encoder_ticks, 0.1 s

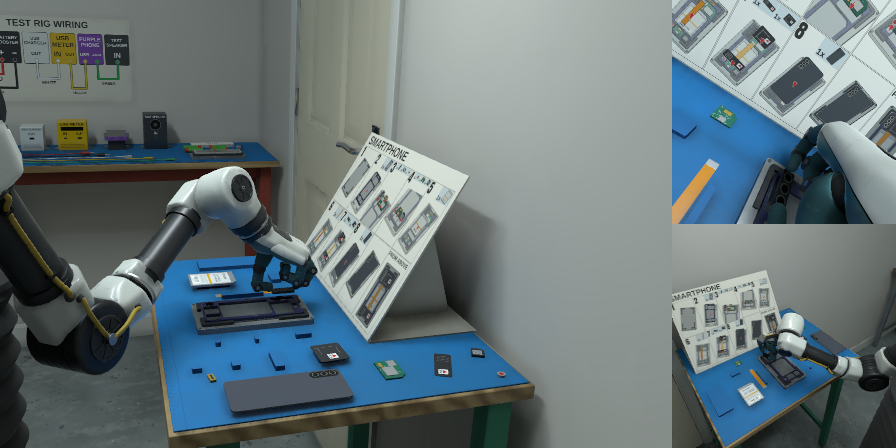R joints 23 5 98 -19 -88 47, 533 -322 29, 9 8 -99, 65 -76 0, 21, tips 17 21 107, 17 70 108, 6 45 63, -10 42 56, -22 42 51. Torso joints 320. Base. Camera -452 -801 480, 89 35 -28, 38 -93 4
2309,2104,3161,1837,1048,2583,21,17,21,107,17,70,108,6,45,63,-10,42,56,-22,42,51,320,0,0,2048

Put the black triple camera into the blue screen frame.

2310,2102,3159,1835,1049,2581,6,17,27,105,18,62,105,6,45,63,-10,42,57,-21,41,52,320,0,0,2048
